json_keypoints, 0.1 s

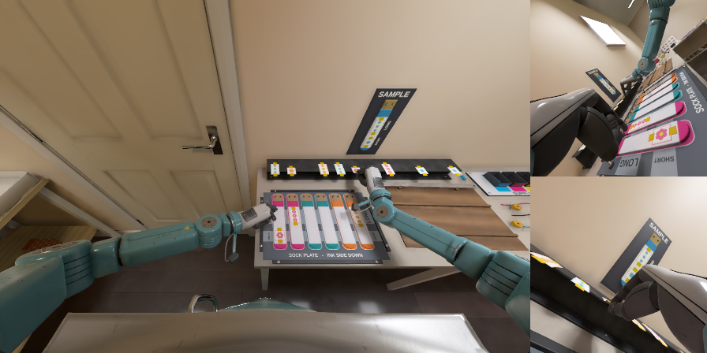R 597 -391 69, 77 0 -64, 64 -12 76, 0, tips 15 41 124, 17 53 126, 6 44 69. L 393 -27 66, 29 -51 -81, -40 70 -59, 0, tips 21 -44 80, 18 -48 124, 6 -44 75. Base. Head 0 50. Camera 112 0 626, 64 0 -77, 0 -100 0
{"right": {"points": [504.4, -391.0, 145.9, 590.1, -390.0, 61.4, 602.9, -392.4, 76.6], "thumb": [15.2, 40.8, 124.5], "index": [16.8, 52.7, 126.0], "middle": [6.4, 43.6, 69.3]}, "left": {"points": [357.5, 33.7, 162.7, 388.5, -20.3, 59.6, 396.6, -34.3, 71.4], "thumb": [20.9, -44.1, 80.2], "index": [17.7, -47.5, 124.5], "middle": [5.8, -44.0, 74.6]}, "base": [0.0, 0.0, 0.000], "head": [0.001, 0.872]}

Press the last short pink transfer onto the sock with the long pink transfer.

{"right": {"points": [505.5, -391.0, 149.0, 591.1, -390.0, 64.4, 603.9, -392.4, 79.6], "thumb": [15.4, 46.6, 122.7], "index": [17.8, 45.5, 124.1], "middle": [6.4, 43.7, 66.3]}, "left": {"points": [357.3, 33.7, 162.8, 388.4, -20.3, 59.7, 396.5, -34.3, 71.4], "thumb": [20.9, -44.2, 80.3], "index": [17.3, -48.1, 124.3], "middle": [5.8, -44.0, 74.5]}, "head": [0.000, 0.871]}
